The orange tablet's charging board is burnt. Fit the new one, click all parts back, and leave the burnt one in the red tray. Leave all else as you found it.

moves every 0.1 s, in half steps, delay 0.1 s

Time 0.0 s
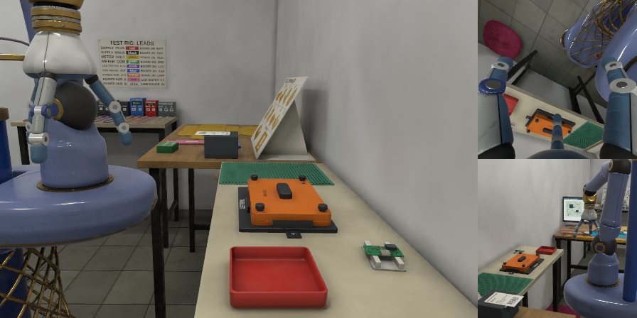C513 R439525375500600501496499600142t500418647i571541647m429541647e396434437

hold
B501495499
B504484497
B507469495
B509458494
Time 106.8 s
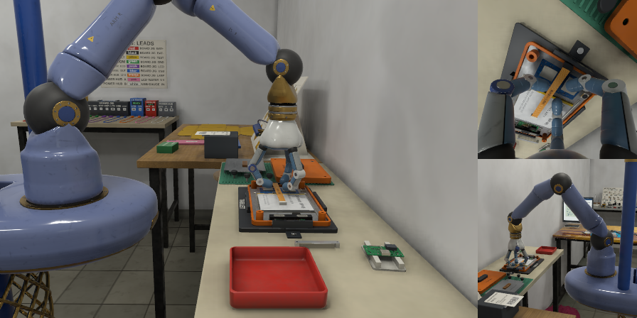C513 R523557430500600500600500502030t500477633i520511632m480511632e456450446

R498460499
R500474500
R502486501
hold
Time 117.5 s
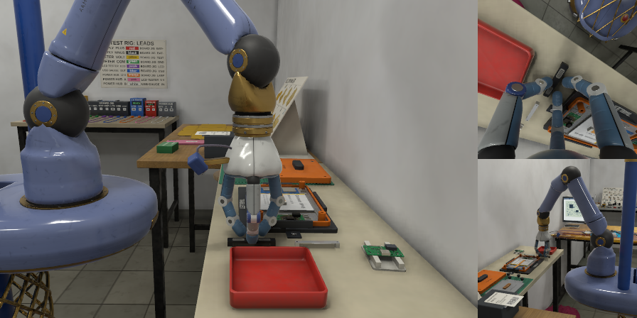C513 R506557376501600499499501600020t500482646i515509647m485509646e453442413

R539462542e498498525
R558476561502500501500e515508526
R568490569e529516526
R571500572502500501500
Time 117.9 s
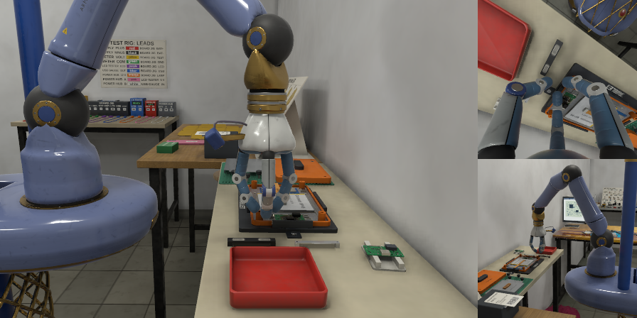C513 R515551385501600499499501600020t500482646i515509647m485509646e456444418

R564504567502500501500
R542514545
R520522521
R504516506
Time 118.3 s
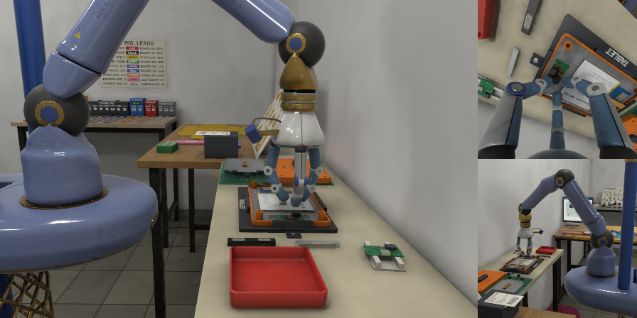C513 R526553396500600500499500600020t500482646i515509647m485509646e462448422

hold
hold
hold
hold
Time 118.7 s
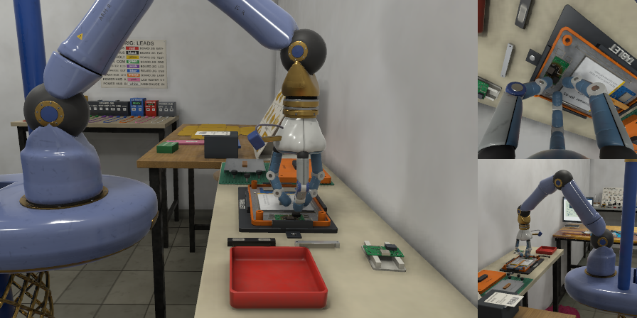C513 R526554397500600500499500600020t500482646i515509647m485509646e462448422

R501508498
R501516498
R500518500
R500514500
hold
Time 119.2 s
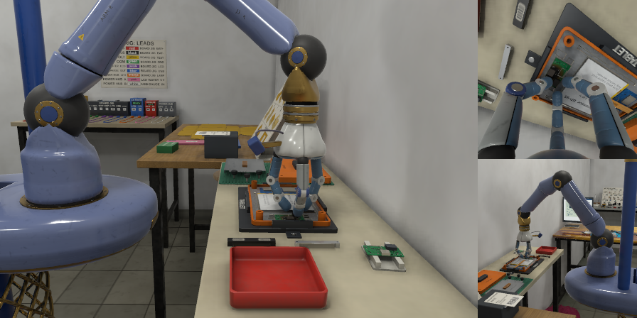C513 R526557396500600500499500600020t500482646i515509647m485509646e464449422

R500502500
Rt500503500i498498500m502499500
Rt500505500i496497500m504498500
hold
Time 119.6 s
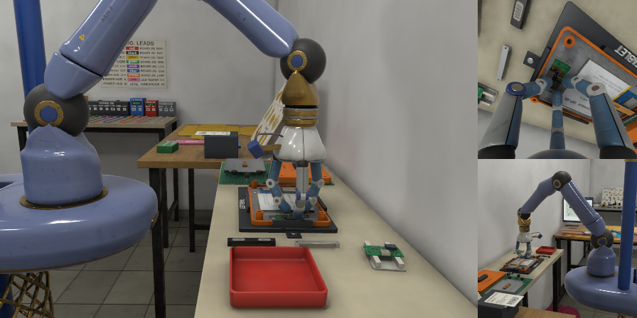C513 R526558396500600500499500600018t500484647i515508647m485509646e464449422

Rt500505500i495498500m504498500
Rt500499500i495497500m504497500
Ri495497499m504497500
Rt500499499i499499499m504497500
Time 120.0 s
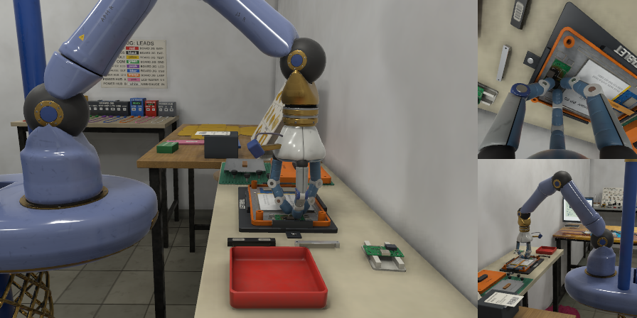C513 R526557396500600500499500600011t500486647i511507648m490506647e464449422

Rm503499500
Rt500506498i491495496m506497497
Rt500507497i490494495m507496495
Rt500506498
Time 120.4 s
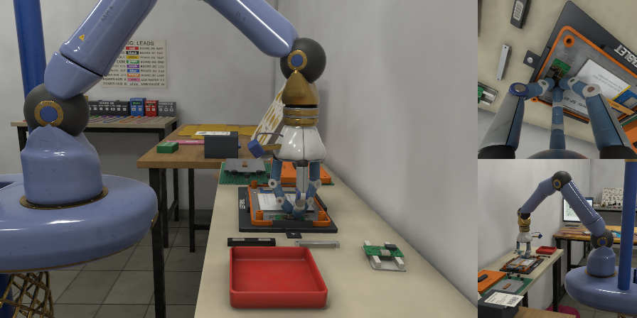C513 R526557397500600500499500600006t500487646i508505646m492505647e464449422

hold
Rt500503499i493496496m506496496
Rt500503499i492495496m507495496
Rt500504498i491494495m508494495
Rt500505498i490494494m509494494
R499498496t500506497i489493493m510493493
R499494496i488493492m512493492
R499492496t500507496i487492491m513492491
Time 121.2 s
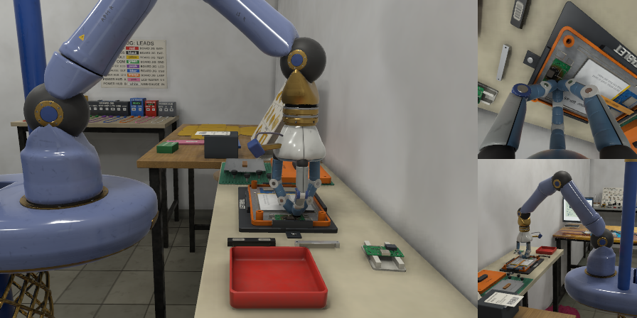C513 R526557397500600500499500600001t500491644i507505646m493505646e464449422

R499490496t500508496i486491491m514491491
Rt500506497i488492492m512493492
Rt500506497i490494493m510494493
Rt500505497i490494494m509495494
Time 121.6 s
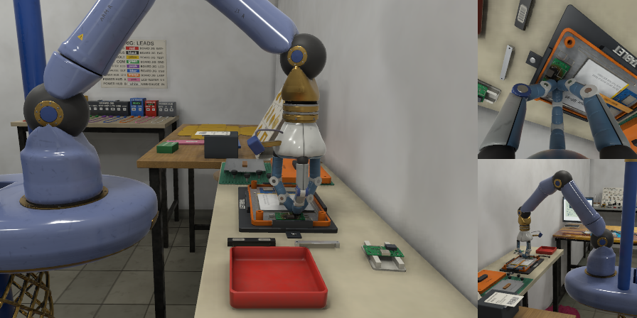C513 R526556396500600500499500600001t500490645i507504646m493504646e463448421

hold
hold
R500486500
R497472495
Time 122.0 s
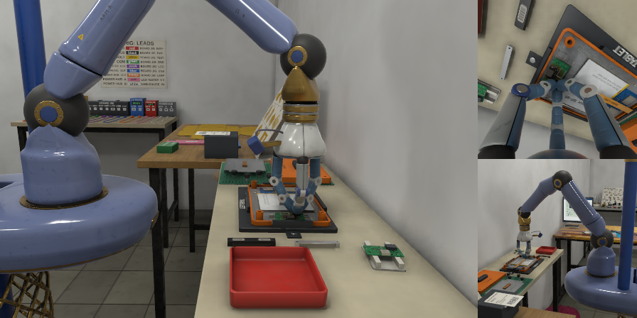C513 R526555396500600500499500600001t500490645i507503646m493504645e463448421

R489470463
R482478427
R476488401
R474494393e506504464
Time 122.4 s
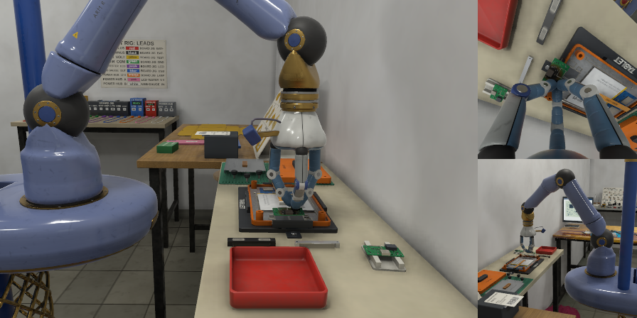C513 R524550386500600500499500600001t500490645i507503646m493504645e461447418

R473498390
R473500390
R472500392498502499500
R474502401
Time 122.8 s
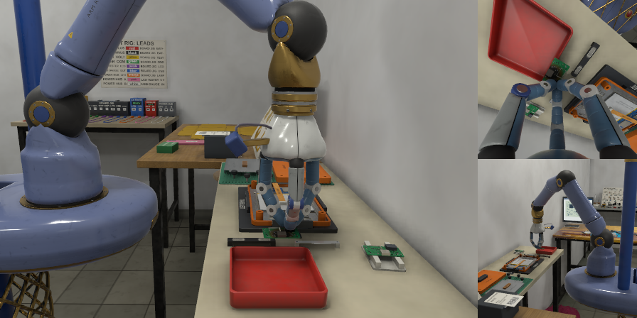C513 R518550363500600501499499600001t500490645i507503646m493504645e462448409

R481510431498500499500
R492514461
R498510487
R499504496
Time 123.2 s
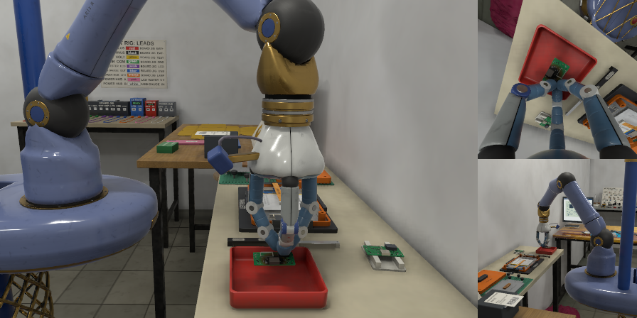C513 R515552351501600500500500600001t500490645i507503646m493504645e464451402

hold
hold
hold
R502508501
R502518501
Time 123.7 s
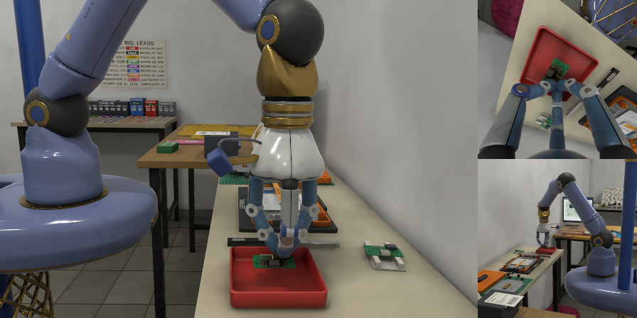C513 R515552351501600500500500600001t500490645i507503646m493504645e464451402

R502528501
R501530503
R499524502
R500516500
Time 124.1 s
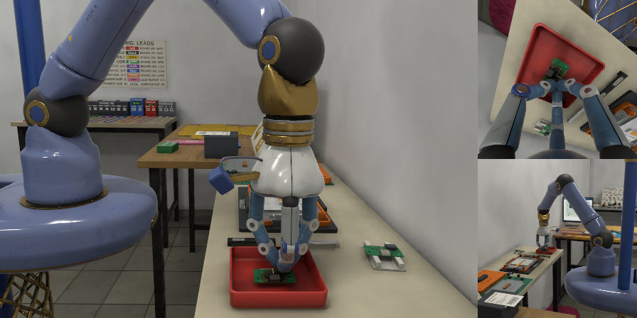C513 R515559351501600500500500600001t500490645i507503646m493504645e467453401

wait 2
Rt500507497i489494493m511494493
Rt500506497i490494493m510494493
Ri490495494m509495494
Rt500507497i489494493m511494493
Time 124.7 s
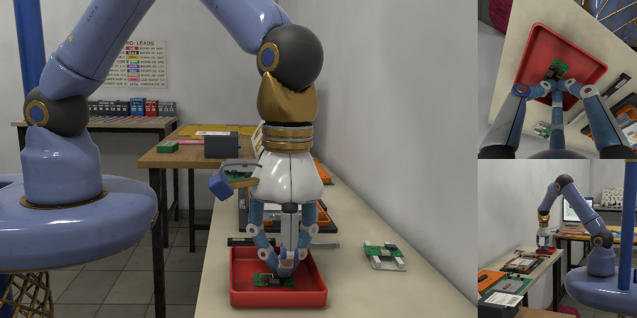C513 R515559351501600499500501600001t500490645i507504646m493504646e467453400

Rt500508496i487493491m513493492
Rt500509495i486492490m514492490
hold
R500500500
R500498500
Rt500505497i491495494m509495494
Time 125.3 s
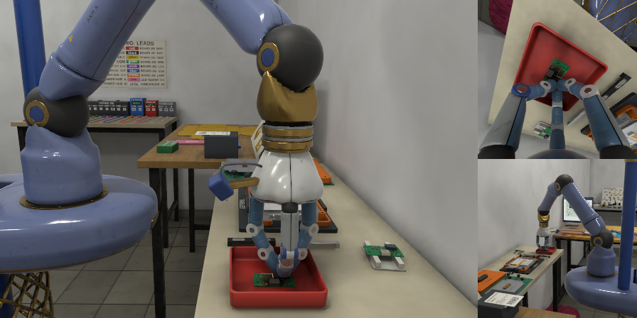C513 R515559351501600500500500600001t500490645i507504646m493504645e467453401

R502498501t500498500i501501498m499501498
Rt500493502i508505501m493505501
R500498500t500492502i509506501m491506501
Ri508505502m493505502
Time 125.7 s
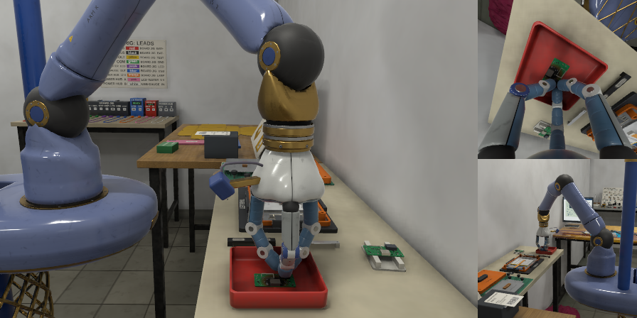C513 R515559351501600500500500600008t500487646i510506645m490506645e467453401

Ri504502501m496502501
hold
hold
Rt500501500
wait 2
R500486500
R505470504e494492511
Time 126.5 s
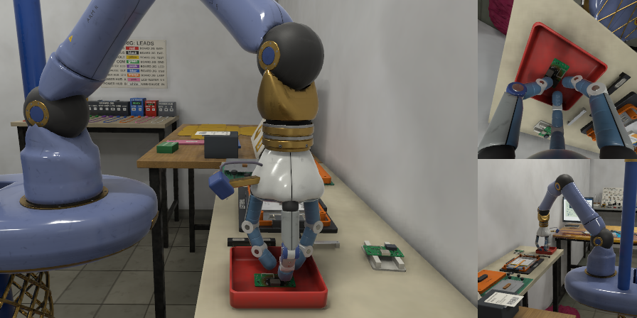C513 R515559351501600500500500600019t500483647i515509647m485509646e466452401

R529460514501502498500e501496517
R558462523499504496500
R582478531500506494500
R595492538501508492500
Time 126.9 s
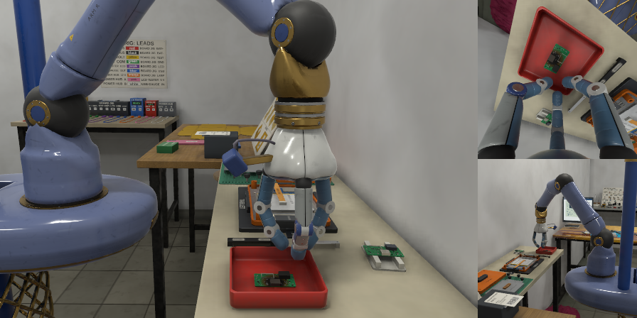C513 R523551354503600499502501600019t500483647i515509647m485509646e468453404

R603500540501508490500
R603500540501508490500
R599502539501508490500
R589504536501506492500e541546509
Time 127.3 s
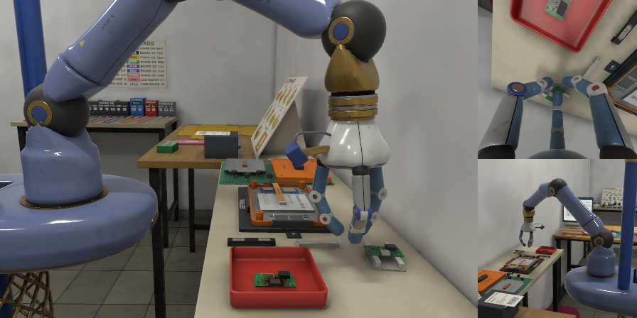C513 R544551362508600500508500600019t500483647i515509647m485509646e477461405

R560514524502504494500e531536508
R529524509501502496500
R508518501
hold
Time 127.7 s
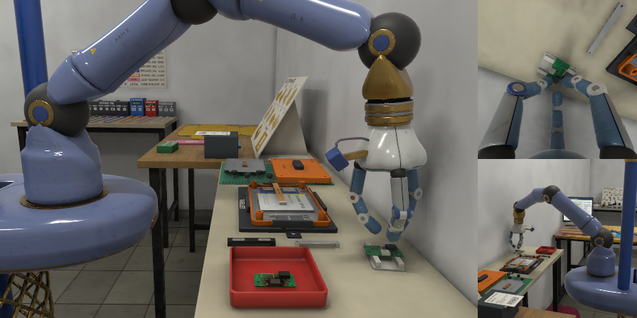C513 R555553366511599500510499599019t500483647i515509647m485509646e482467406

R500500500
hold
hold
R501506503
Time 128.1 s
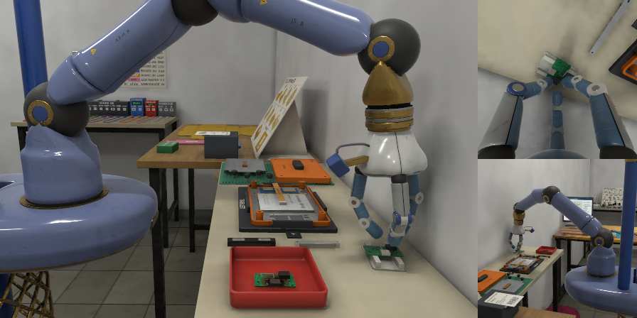C513 R555555366512599500510499599019t500483647i515509647m485509646e482467406

R505514504
R505518504
R502514501
R500508500
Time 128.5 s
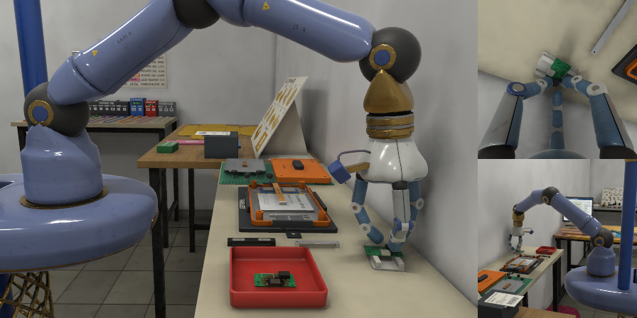C513 R556557367512599500510499599019t500483647i515509647m485509646e483469406

hold
Rt500499500
Rt500505500i496498500m504498500
hold
Ri498499500m504498500
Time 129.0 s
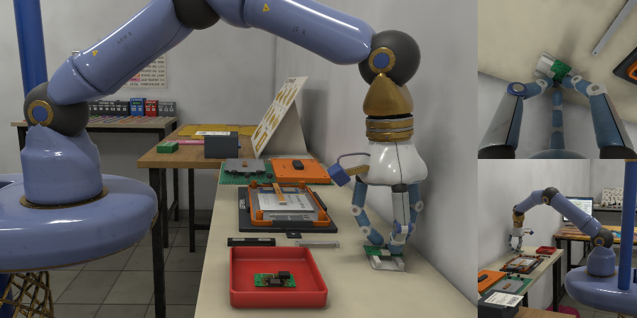C513 R556558367512599500510499599015t500486647i514509647m487508647e483469406

Rt500503500i501500499m504497500
Rt500499500i501500499m504497500
Rm504497500
Rt500501499i499498499m501500499
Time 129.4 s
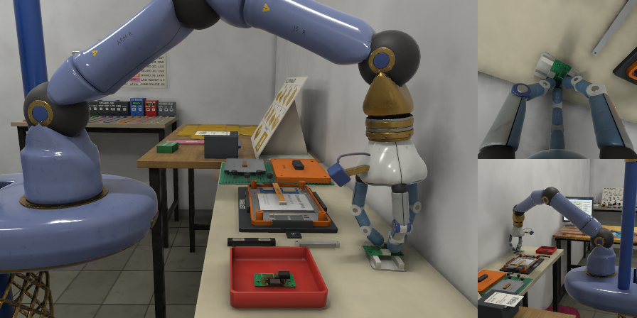C513 R556558367512599500510499599012t500488647i515509647m490506647e483469406

Rt500505498i495496498m505498497
Rt500507498i492495497m506497496
Rt500506498i493496497
hold
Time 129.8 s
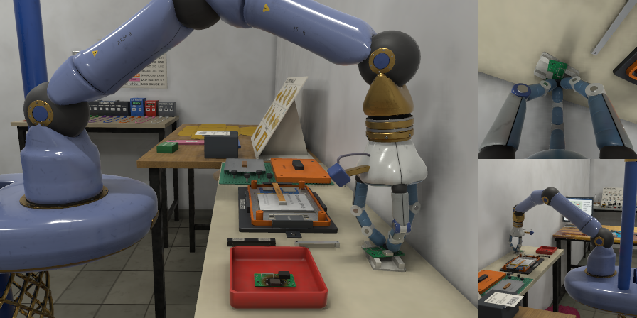C513 R556558367512599500510499599004t500490646i511507646m494504644e483469406

Rt500504498i496496498m502498499
Rt500504498i496497498m504497498
Rt500505497i495496497m505497497
Rt500506497i494495496m506496496
R500494500t500506497i493495496m507496496
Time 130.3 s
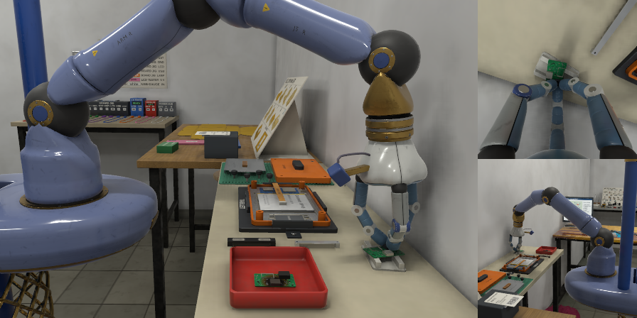C513 R556558367512599500510499599002t500491645i510507645m495504644e483469406

R500480500
R487466513501498498500t500504498i495497497m505496497
R463460534500496500500t500503498i497498498m503498498
R442468555500494500500
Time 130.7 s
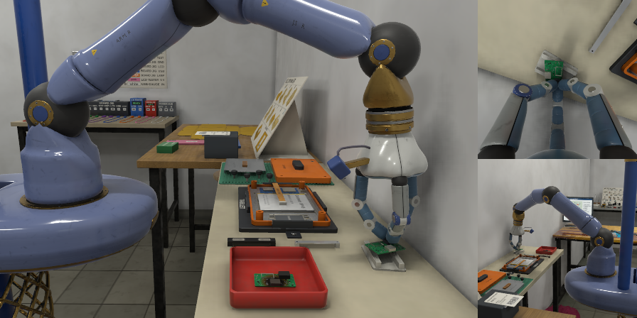C513 R554553368512599500509498600000t500492645i509506644m495503644e479463408

R429484567500494500500t500502499i498498499m502498499
R423494576499492502500t500503499i497498499m503498499
R421498579501492503500t500496502i505502503m497501503
R424502576501492503500m500499502
